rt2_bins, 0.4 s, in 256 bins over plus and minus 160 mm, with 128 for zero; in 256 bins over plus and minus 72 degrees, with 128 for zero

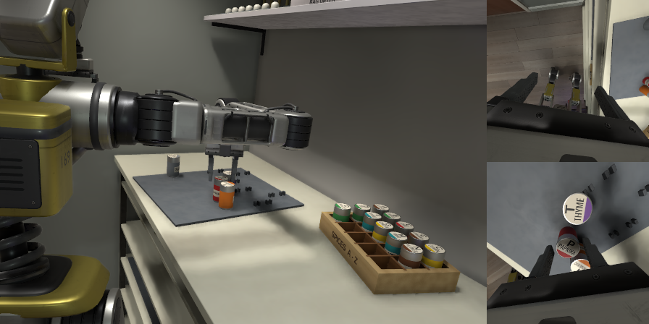R 384 -393 84, 0 0 -100, -3 -100 0, 56. L 402 37 272, 0 0 -100, 0 -100 0, 110. Base. Camera -685 -275 444, 95 -16 -27, -14 -99 10

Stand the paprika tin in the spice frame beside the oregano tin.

0 128 128 118 128 128 128 125 128 128 128 128 128 128 0 128 128 128
